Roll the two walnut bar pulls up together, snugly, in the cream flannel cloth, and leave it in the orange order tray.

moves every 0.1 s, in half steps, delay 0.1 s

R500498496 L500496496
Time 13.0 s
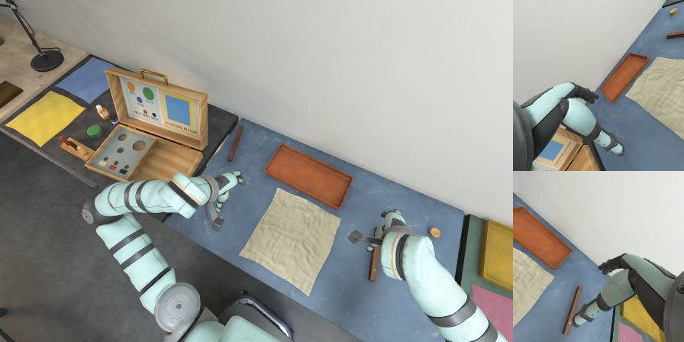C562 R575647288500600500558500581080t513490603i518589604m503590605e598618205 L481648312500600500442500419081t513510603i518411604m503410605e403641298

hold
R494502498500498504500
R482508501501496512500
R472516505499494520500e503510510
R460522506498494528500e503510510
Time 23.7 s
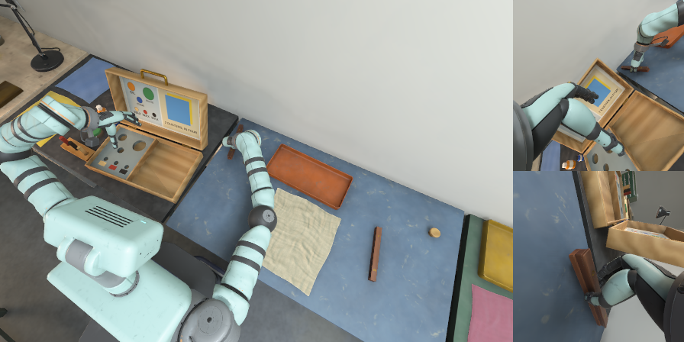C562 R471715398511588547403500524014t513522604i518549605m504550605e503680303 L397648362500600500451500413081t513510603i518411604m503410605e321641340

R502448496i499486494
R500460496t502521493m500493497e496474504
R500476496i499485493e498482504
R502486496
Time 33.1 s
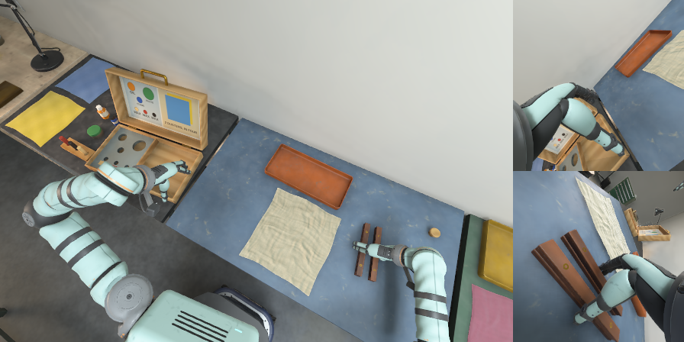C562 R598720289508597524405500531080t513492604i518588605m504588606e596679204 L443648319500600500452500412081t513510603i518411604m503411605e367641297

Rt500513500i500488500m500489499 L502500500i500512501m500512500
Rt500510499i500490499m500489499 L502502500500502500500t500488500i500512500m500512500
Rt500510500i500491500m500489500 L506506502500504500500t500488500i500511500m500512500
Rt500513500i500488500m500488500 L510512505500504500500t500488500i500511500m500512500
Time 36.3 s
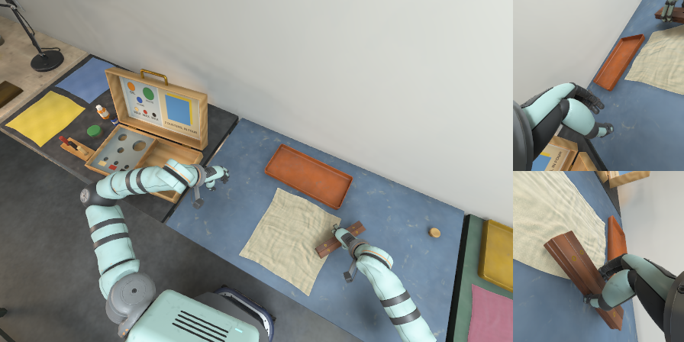C562 R571712297522597511452501588032t513518604i517563605m504563605e597668203 L468675332499600500428499431029t512481605i518440605m504440605e383661315

R453496513502536502500 L514514505500504500500
R452496511500536500500 L514516505500506500500
R452496511500536500500 L514516507502506500500
R453496513500536500500 L514514507502506500500
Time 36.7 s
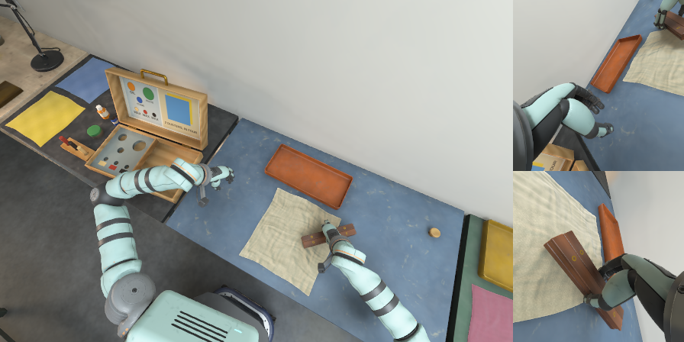C562 R560712300525597505481500598032t513518604i517563605m504563605e595669215 L472680334500600500425500434029t512481605i518440605m504440605e387667317

R453498513500536502500 L514514505500506500500
R455496512500536502500 L514514505500506500500
R455496512500536500500 L514514505500506500500
R453496513500536500500 L516514505500506500500
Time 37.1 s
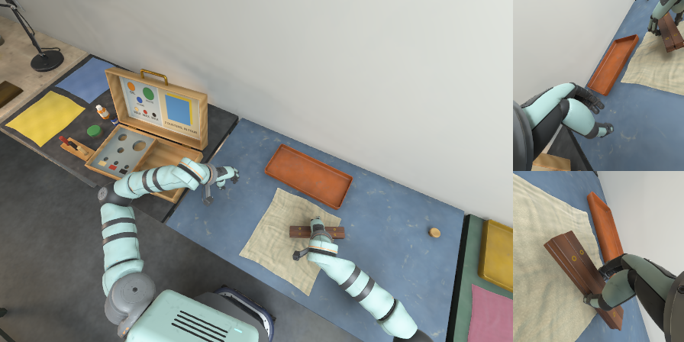C562 R550712303524597498508500600032t513518604i517563605m504563605e588668229 L475684336499600500422499438029t512481605i518440605m504440605e390671318

R453496513500536500500 L514514505
R455498512502536500500 L514514505502504498500
R458500510502534500500 L514514505502506498500
R462502508500530500500 L516514505500506500500
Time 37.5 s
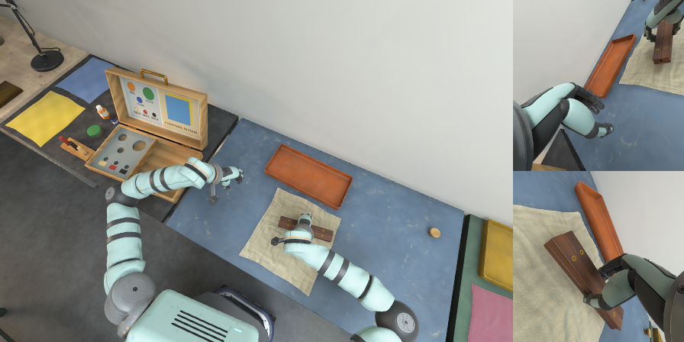C562 R540713306523597492535500594032t513518604i517563605m504563605e579664242 L479688338500600500420500441029t512481605i518440605m504440605e393675319

R472512505500522500500 L516514505500506500500
R484520503500512500500 L514512505500506500500
R492514498500506502500 L510506501
Rt503534486
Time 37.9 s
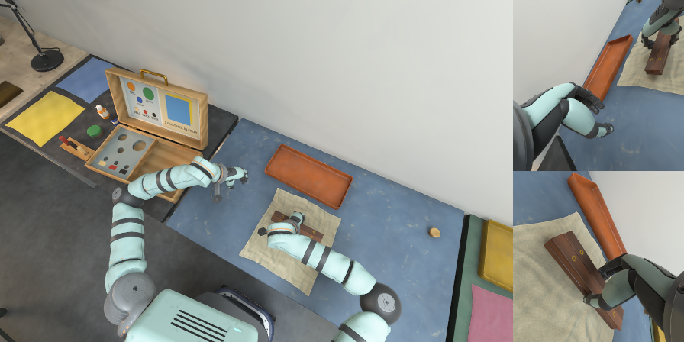C562 R534716308522597488548500588032t513518604i517563605m504563605e574664248 L482691340499600499417499444029t512481605i518440605m504440605e396678319

hold
hold
hold
hold
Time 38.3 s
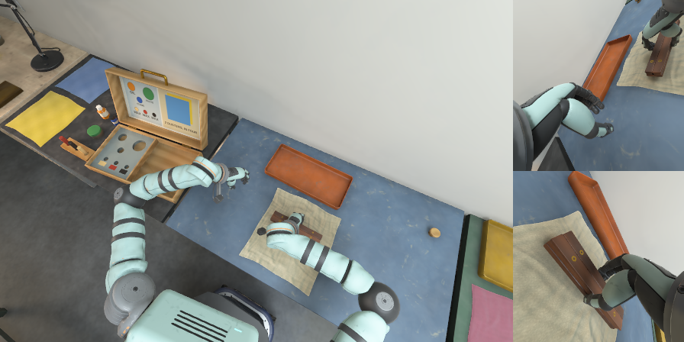C562 R534716307521597488548500588032t512518604i517563605m504563605e574664248 L482691340500600500417500444029t512481605i518440605m504440605e396678319

R502496498 L500494498
L500492496
hold
hold
hold
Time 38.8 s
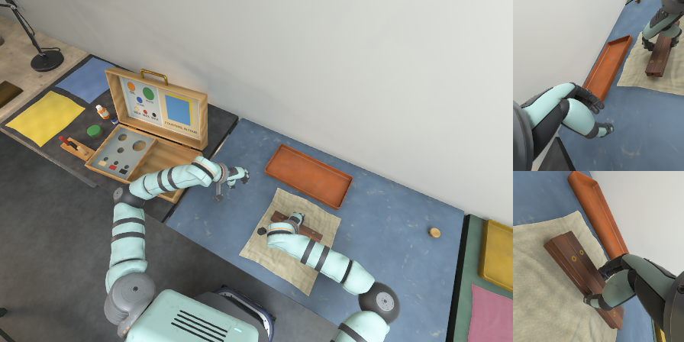C562 R534716308521597488548500588032t512518604i517563605m504563605e574664248 L482691340500600500417500444029t512481605i518440605m504440605e396677320

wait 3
L502498498
R500506496 L506504500502502500500
R500516496 L512508503502504500500
R500514498 L512508503500504500500
R502508498 L508504502
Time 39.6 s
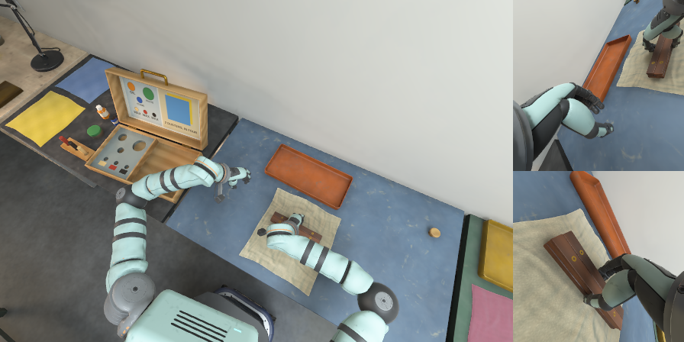C562 R534719308521597488548500588032t512518604i517563605m504563605e574666248 L484693341500600500416500446029t512481605i518440605m504440605e397679320

hold
hold
hold
hold
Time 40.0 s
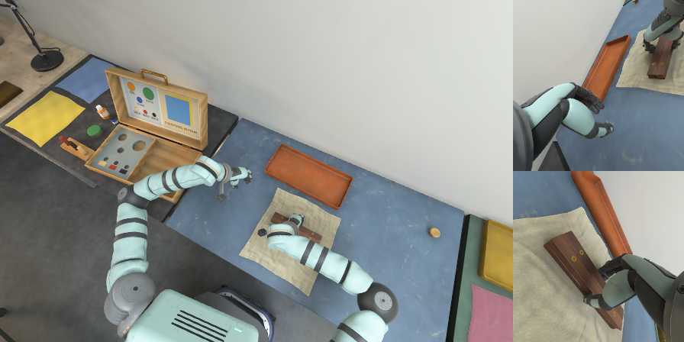C562 R534720307521597488548500588032t512518604i517563605m504563605e574667248 L484693341500600500416500446029t512481605i518440605m504440605e398679320

hold
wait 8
Rt501518495i500487497m500493498 L504500498500504500500e512514501
R500498498t499500500i500499500m500499500 L510502497500508500500
R500498498t500499500i500501500m500501500 L520504497500514500500
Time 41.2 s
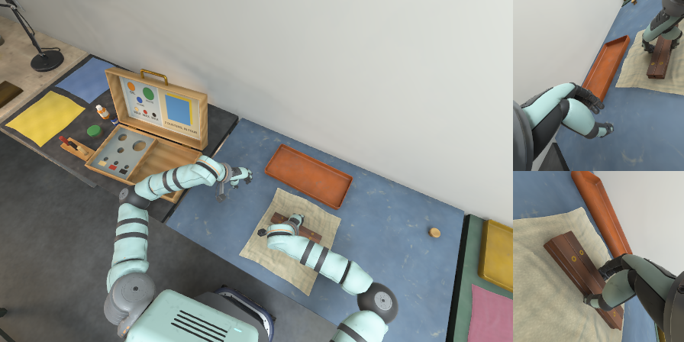C562 R534720307521597488548500588033t512517604i517563605m504563605e574667248 L485694341500600500414500449029t512481605i518440605m504440605e399681320

R500494496t500499500i500502500m500502500 L526508499500520500500
R500492496t501500500i500503500m500503500 L530510500500522500500
R500490498t500499500i500503500m500503500 L532510500502524500500
R500486498t500490499i500508500m500508500 L532510498502524500500
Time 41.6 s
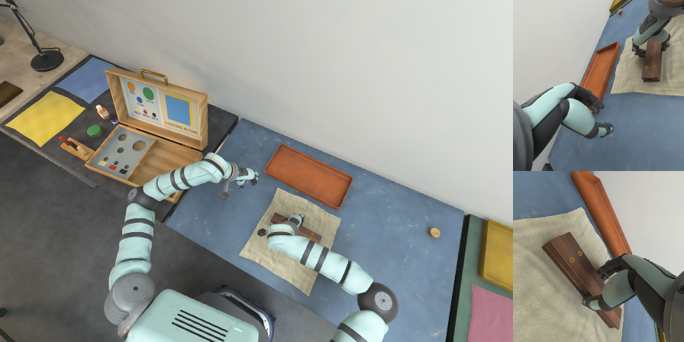C562 R534719307521597488548500588038t512515605i517566605m503566605e574667248 L491696341499600500408499461029t512481605i518440605m504440605e404684321

R500482498t500489499 L532510498500524498500
R502474498500496500500t501492500i500505500m500504500 L532510500500524498500
R506466498500492500500t501498500i500501500 L532512500500524500500
R518470501500480504500i500499500m500499500 L532512498500524500500
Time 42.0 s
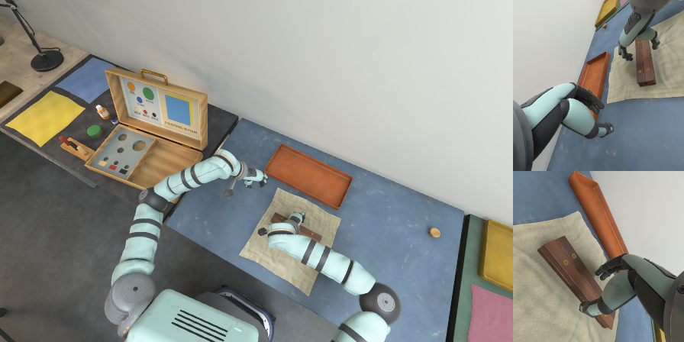C562 R535714308522597489545500589054t513506604i517573605m503572605e575663247 L499700342500600500402500482029t512481605i518440605m504440605e413687321

R530480504498466506500 L532510498502524500500
R540488508498454508500 L532510498502524500500
R547494510499446510500 L532512500500524500500
R549498511499442510500 L532512500500524500500
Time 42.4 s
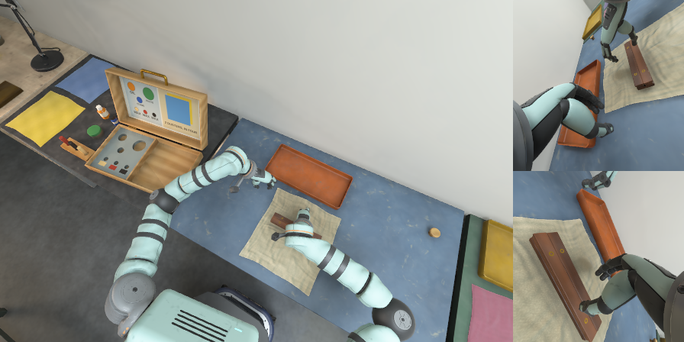C562 R543712310518598494514504599052t513507604i517572605m503572605e584669236 L506703342500600500400500501029t512481605i518440605m504440605e421689321

R549498511498442508500 L530510500502524500500
R549498511498442508500 L530510498500522500500
R549496511499442510500 L530510500500522500500
R547496512497440510500 L530510500500524500500
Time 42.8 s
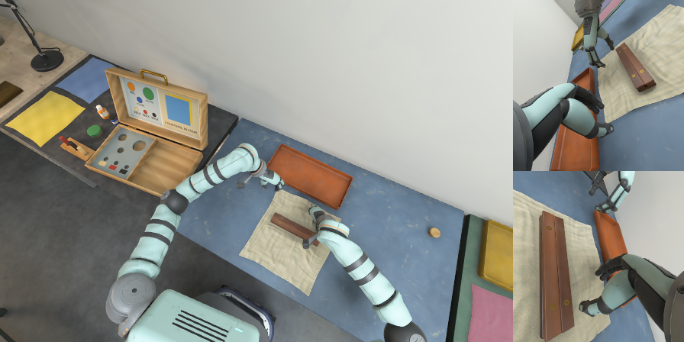C562 R554712313513599499470505595052t513507604i517572605m503572605e589674226 L513706343499600500402499519029t512481605i518440605m504440605e430689320

R547498512498440508500 L530510500500524498500
R547498512498442508500 L530512500502524498500
R547498512498442508500 L530510500502524500500
R545498512496444508500 L528510500500522500500
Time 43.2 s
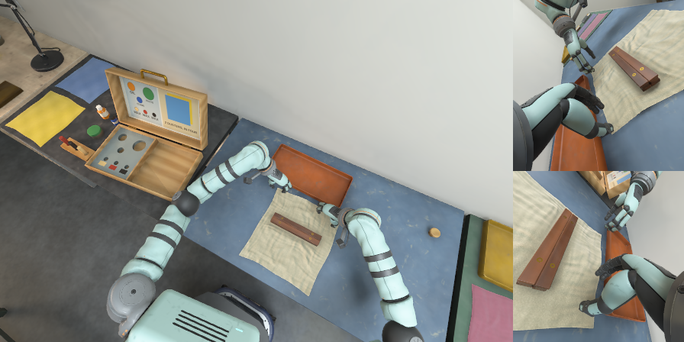C562 R564712316505600501431503573052t513507604i517572605m503572605e588677229 L520709343500600500407500537029t512481605i518440605m504440605e441687318

R539498510498450508500 L526508499500520500500
R526496509500462506500 L518504499502516500500
R516496503500476502500 L510502497502510500500
R506496500500488500500
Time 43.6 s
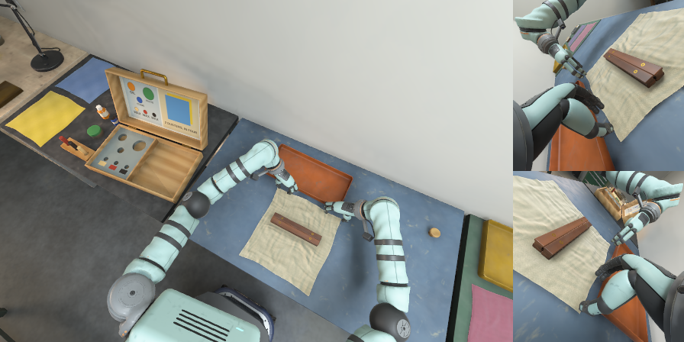C562 R571712318499600501413499550052t513507604i517572605m503572605e582677237 L525711344499600500412499548029t512481605i518440605m504440605e448684316

hold
hold
hold
R498496498
hold
